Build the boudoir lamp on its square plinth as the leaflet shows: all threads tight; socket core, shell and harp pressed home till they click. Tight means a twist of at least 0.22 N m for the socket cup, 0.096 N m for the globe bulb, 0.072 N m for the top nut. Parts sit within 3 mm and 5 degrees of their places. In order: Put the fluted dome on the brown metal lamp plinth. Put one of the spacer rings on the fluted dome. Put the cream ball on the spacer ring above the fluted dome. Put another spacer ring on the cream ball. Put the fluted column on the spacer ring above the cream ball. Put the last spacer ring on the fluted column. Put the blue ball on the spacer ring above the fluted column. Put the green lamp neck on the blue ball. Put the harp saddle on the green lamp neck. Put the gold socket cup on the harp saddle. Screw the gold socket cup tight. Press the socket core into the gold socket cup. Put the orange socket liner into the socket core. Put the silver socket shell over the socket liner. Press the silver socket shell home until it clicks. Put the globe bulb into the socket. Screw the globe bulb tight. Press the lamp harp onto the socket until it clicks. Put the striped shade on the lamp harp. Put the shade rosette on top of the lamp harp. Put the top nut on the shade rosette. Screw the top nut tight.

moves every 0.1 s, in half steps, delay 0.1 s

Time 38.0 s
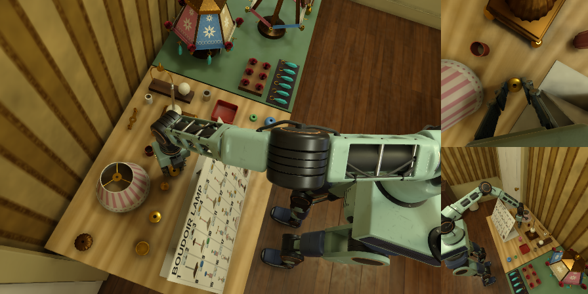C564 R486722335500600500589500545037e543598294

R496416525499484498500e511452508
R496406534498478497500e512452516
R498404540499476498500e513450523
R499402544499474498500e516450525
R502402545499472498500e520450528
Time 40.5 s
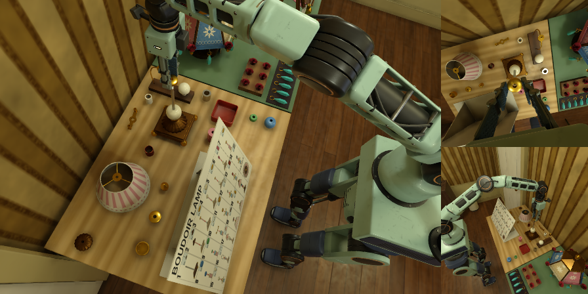C564 R484663379500600500532500595037e552579324

R500554500
R498576501
R498594501
R498598501
R498588501
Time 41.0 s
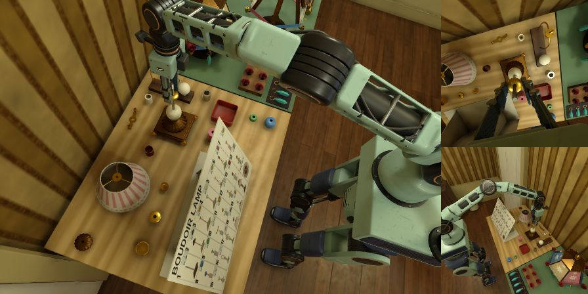C564 R484681380501600500532500595037e549585325

R498572501
R498548501
R498530501
R498514501
hold
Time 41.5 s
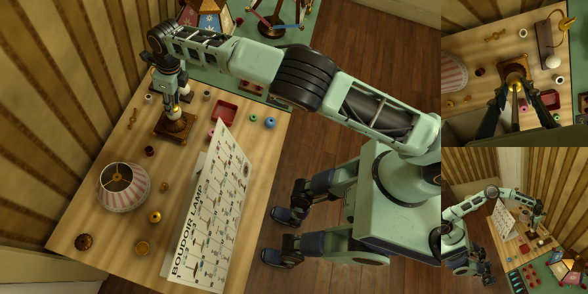C564 R484697380500600500532500595037e547593327

hold
R498498501500500500511
hold
R500498500
hold
R502496499
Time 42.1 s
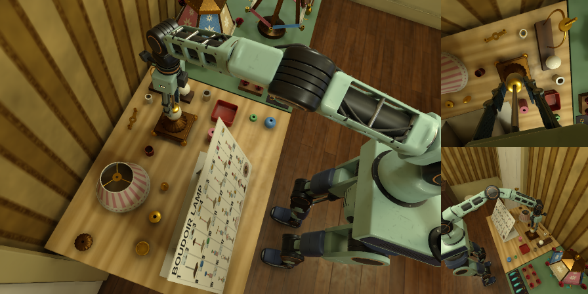C564 R484697380500600500532500595048e547594327

R503482498501498502500e499486487
R510468497502496503500
R533468493503486510500
R560480489502476515500
R578502488501470518500
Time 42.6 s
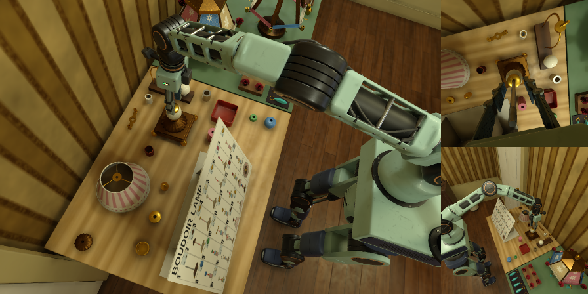C564 R489691379495600501524500597048e551579322

R583524488504468519500
R585542489503468517500
R582550486500468516500
R575554478498468517500
R565554468497470515500
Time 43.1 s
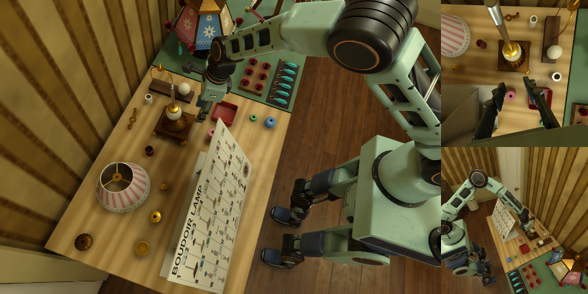C564 R509698376479598500498500600048e562564330

R547540469498478513500e543496572
R530526472498484508500e531502551
R514512483e515502526
hold
hold
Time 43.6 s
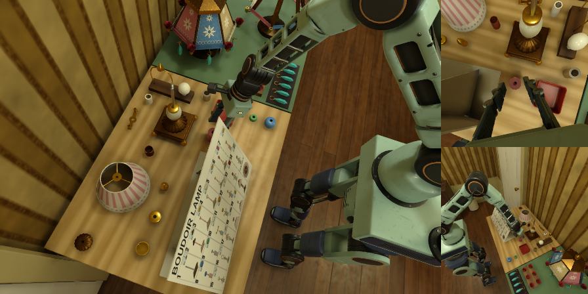C564 R521708369470595494480500598048e572562347

hold
R500514500
R500530500
R498542501
R498544501
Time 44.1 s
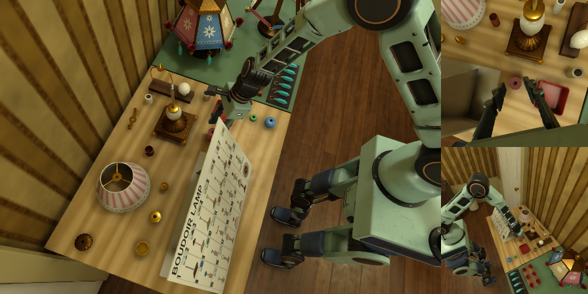C564 R521712369470595494480500598048e571567351

R500536500
R500524500
R500512500
hold
R500500500
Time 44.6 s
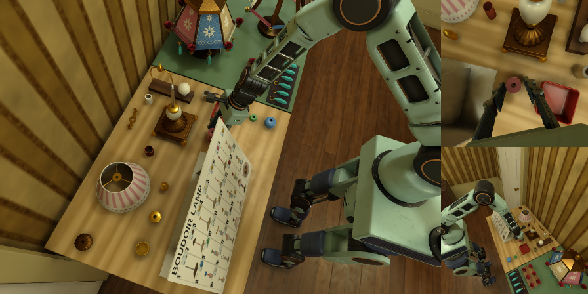C564 R521720368470595494480500598048e571572355

R500500500500500500482
hold
hold
hold
hold
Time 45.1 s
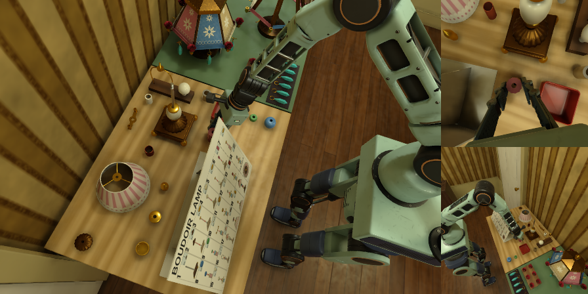C564 R521720368470595494480500598036e571572356

hold
R500500500500500500493
R500500500500500500504
hold
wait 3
R500482500
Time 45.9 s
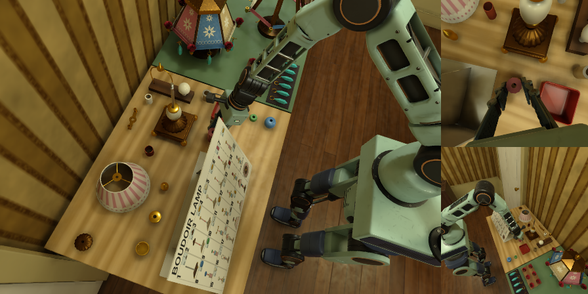C564 R521720368470595494480500598036e571572356

R499462503
R496436509500504500500
R491420517500508500500
R483408519500512500500
R475404516500514500500e501450424
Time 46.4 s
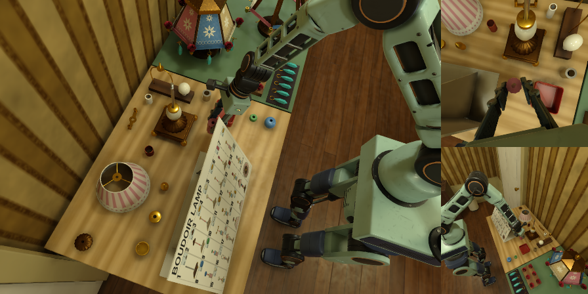C564 R519704371469595495484500599036e572562347

R469402515500516500500e502458423
R467402511499516498500
R466404510501516497500
R466404510502518499500
R463404507500518500500
